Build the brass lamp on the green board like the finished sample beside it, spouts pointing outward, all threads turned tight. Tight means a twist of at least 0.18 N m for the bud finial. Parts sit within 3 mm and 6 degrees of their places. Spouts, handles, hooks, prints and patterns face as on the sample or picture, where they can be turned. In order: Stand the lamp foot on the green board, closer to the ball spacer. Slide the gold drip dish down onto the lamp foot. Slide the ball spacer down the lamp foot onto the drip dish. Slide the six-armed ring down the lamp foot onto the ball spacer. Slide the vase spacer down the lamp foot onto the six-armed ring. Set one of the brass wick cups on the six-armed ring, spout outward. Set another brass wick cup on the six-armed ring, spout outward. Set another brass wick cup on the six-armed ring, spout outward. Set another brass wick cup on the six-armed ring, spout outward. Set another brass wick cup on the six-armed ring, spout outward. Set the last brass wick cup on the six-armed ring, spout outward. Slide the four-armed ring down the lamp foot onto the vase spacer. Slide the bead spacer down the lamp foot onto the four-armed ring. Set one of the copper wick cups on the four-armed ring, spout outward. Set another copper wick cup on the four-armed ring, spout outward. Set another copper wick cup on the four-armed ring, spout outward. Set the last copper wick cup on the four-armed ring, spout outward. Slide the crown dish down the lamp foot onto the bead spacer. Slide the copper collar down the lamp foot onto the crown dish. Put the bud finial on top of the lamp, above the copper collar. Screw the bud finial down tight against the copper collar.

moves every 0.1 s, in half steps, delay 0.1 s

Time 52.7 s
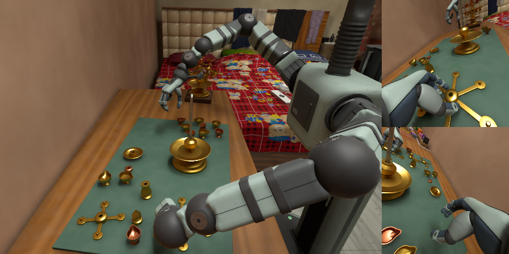C530 R483602467505599486414497449041t513512604i520566605m505566605r492534555e559530519 L496631354538587533565500424022t513485605i513438606m505464563r492466556e557555318

Lt500496500
Lt500495500i500506500
Lt500499500i500502500
Lt500492498i500508498m500500499r500500499
Lt501485496i502515495m500500497r500500497
Lt502480494i503520493
Lm500500497
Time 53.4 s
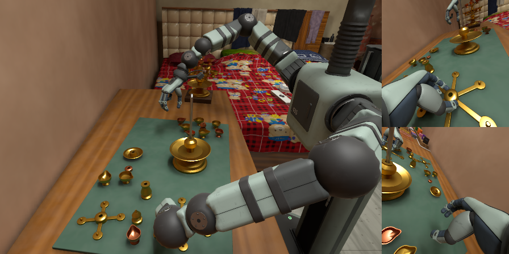C530 R483602467506599486414498449041t513512604i520566605m505566605r492534555e559530519 L496631354538587533565500424015t512481604i513443605m505464560r492466554e557555318

Lt502480495i502519494m500500497r500500498
Lr500500498
Lm500500497r500500498
L502492500
